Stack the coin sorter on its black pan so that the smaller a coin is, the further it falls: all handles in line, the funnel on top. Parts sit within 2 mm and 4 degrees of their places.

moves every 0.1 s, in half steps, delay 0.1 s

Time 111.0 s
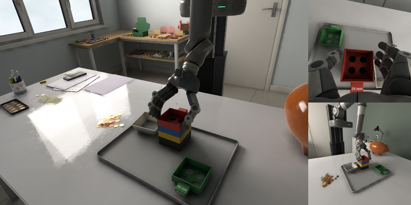C528 R507594400455572447418491556102t500436676i530561678m500561678r470561678e542447435

R506426493500502500500t500508500i500495500m500496500r500496500e526426528
R509432486504514499500t500516500i500487500m500489500r500489500e543430528
R513452478509524494500t500514500m500489500r500489500e562444521
R515472473512532491500t500509500i500488500m500488500r500488500e575466511
R517486472512536491500i500488500m500488500r500488500e585486503
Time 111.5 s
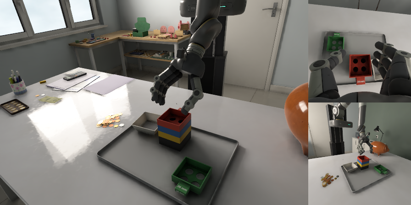C528 R509578397451575455425491565080t500448676i530550678m500552678r470552678e551430441

R515496477510530492500t500506500i500488500m500488500r500488500
R512500482508522493500t500511500i500488500m500488500r500488500
R506504489507518495500t500512500i500488500m500488500r500488500e564516494
R506504487505516496500t500512500i500488500m500488500r500487500e562520495
R508502486503516497500t500512500i500488500m500487500r500487500e537516496
